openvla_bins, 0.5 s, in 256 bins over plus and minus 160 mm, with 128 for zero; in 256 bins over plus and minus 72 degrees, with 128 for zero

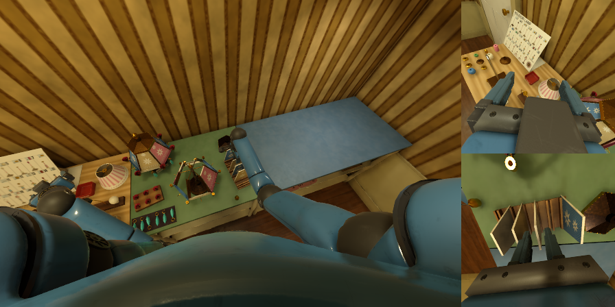R 36 33 919, 0 53 85, -42 -77 48, 28. L -667 119 573, -79 -11 61, 47 -75 47, 94. Base. Camera 934, 0 -54 -84

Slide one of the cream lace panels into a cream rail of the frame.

128 128 128 128 128 128 0 128 128 128 128 128 128 255 128 128 128
